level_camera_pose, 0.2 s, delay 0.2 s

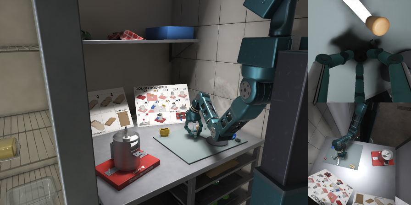R 249 567 1187, 12 99 -8, 83 -14 -54, 32, tips 0 -23 152, 23 13 153, -20 12 152. Base. Camera 601, 0 29 96, 100 1 0
R562642547512599492583486446032t500500500i500500500m500500500 B500500500

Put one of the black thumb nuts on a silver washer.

R562643546512599492583486446026t500501500i497499499m501499499
